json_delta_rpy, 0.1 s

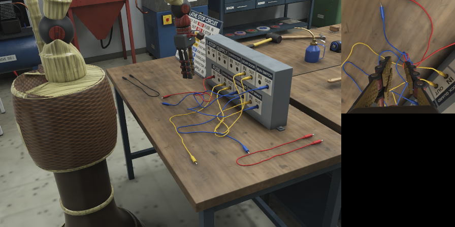R 544 -62 166, 6 -8 -99, 83 56 0, 26. Base. Camera -33 -1325 716, 31 82 -47, 92 -38 -7

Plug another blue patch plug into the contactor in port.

{"arm": {"position": {"x": -0.1, "y": -3.8, "z": 0.0}, "rotation": {"roll": 0.0, "pitch": 0.0, "yaw": -1.8}}}
